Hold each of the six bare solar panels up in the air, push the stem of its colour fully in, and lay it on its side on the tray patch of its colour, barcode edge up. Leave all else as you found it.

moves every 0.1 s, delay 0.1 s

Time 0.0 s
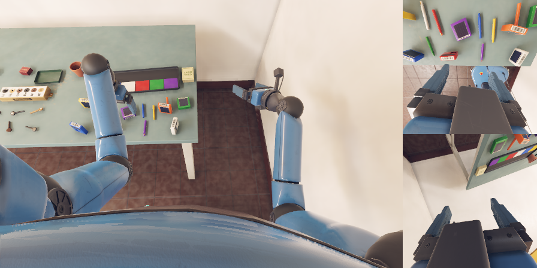C563 R542661381460551576409474469094e557647258 L421675363500600500599500485094e439641290

hold
R496500499501499499500 L499499503502500500500
R490501498502497498500 L497497507504501500460
R480502496504493497500 L494495513507502499460
R469502494507489495500 L491492522512502499460
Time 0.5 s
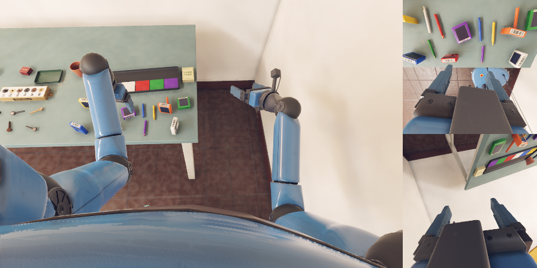C563 R539662380458550576409477465094e557648258 L420674366500600504599500484073e439641290

R462503493508486493500 L488492527515502499460
R459504492509485493500 L486492528516502499472
R459504492509485493500 L485494528516502500500
R459505492509485493500 L484496528517502500500
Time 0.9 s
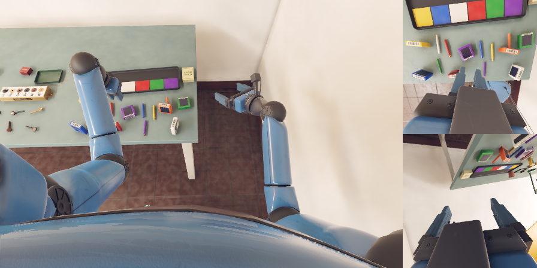C563 R522664377447545572417492445094e555648256 L414671377502597526598503482023e436641290

R459504492509484493500 L482500527517502499500
R459504491509484493500 L480503526517501499500
R459504491509485493500 L477506525517499499500
R458505491509485493500 L474511523517498498500
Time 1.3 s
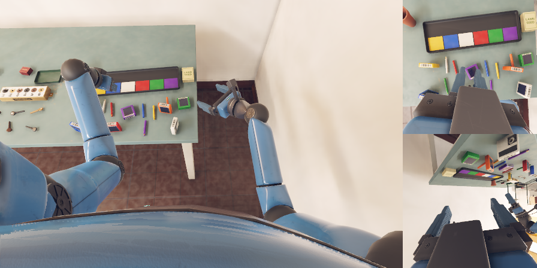C563 R506665374437543565431507428094e552648257 L407671388504588546598506480023e433641289

R459504492509485493500 L471517519516497498500
R459504492509485493500 L468522516514495498500
R459505491509485493500 L468528511511493498500
R459505491509484493500 L470534506507492498500
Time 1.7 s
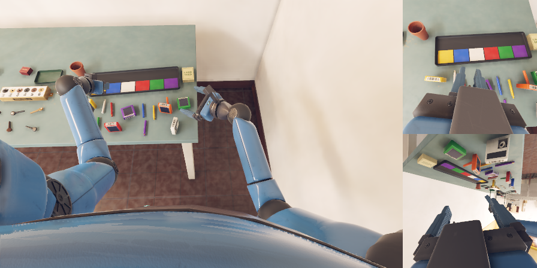C563 R485668370427542554453527416094e549647260 L393680398503574567599507488023e429641288

R460505491508485493500 L474539501504492497500
R461505491508485493500 L478541496501492496500
R467504492508487494500 L483536494499494497500
R476503494506491496500 L489527495498496498500
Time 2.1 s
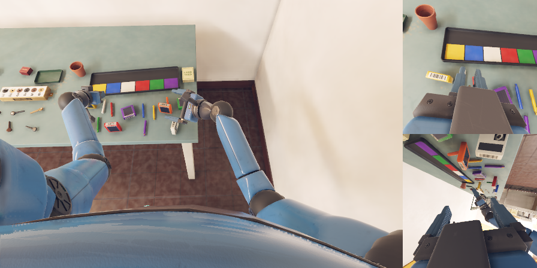C563 R467670366420544542477542412094e544644266 L382697398499571571600502500023e425639289

R486502496503495498500 L495516496498497498500
L498506497
L500501499
R501499500500500500500
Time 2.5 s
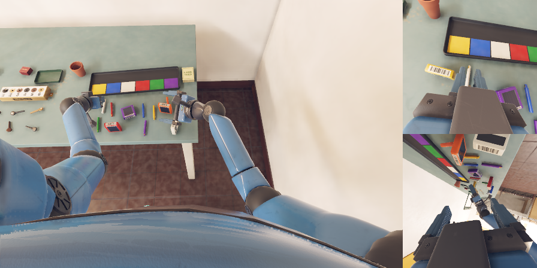C563 R462671365419544539484547413094e541643268 L380703397498572569600500503023e423637291

hold
hold
hold
R499499500
hold
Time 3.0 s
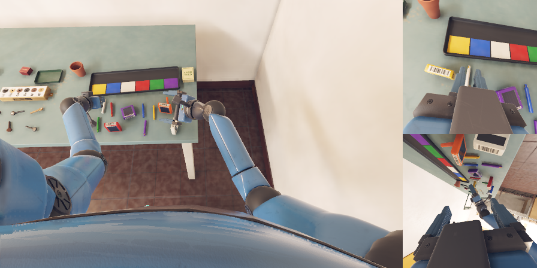C563 R462671365419544539484547413094e541643268 L380703397498572569600500503023e422637292

R499499500501499500500
hold
R499500500
hold
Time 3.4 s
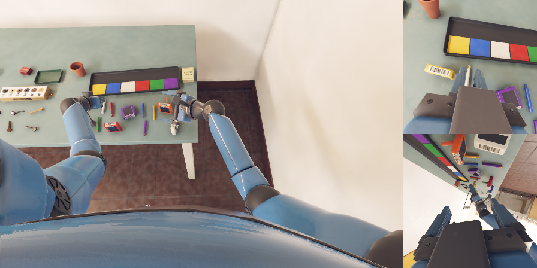C563 R462671365419544538485547413094e541643269 L380703397498572569600500503023e422637292

hold
hold
hold
L500506502
L500514506
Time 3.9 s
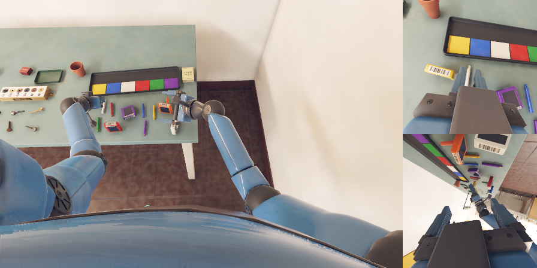C563 R462671365419544538485547413094e541643269 L380703397498572569600500503023e422637292

L500519509
L500521509500499500500
L500515506
L500507502
